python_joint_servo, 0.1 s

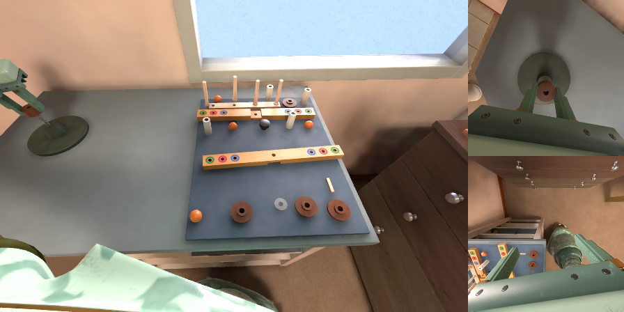R joints 152 73 -112 116 -117 137 -131, 390 -362 258, 0 0 -100, -84 -54 0, 110. L joints 113 98 -94 87 -129 106 -7, 387 661 108, 15 10 -98, 61 -79 1, 33. Torso joints 246. Base. Head 18 54. Camera 176 22 431, 56 18 -81, 30 -95 0
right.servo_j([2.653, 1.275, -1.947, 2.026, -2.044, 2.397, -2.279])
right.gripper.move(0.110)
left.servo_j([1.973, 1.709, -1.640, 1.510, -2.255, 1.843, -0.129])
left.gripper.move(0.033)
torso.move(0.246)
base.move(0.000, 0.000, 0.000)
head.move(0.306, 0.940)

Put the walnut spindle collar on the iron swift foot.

left.servo_j([1.971, 1.709, -1.647, 1.512, -2.248, 1.831, -0.120])
left.gripper.move(0.023)
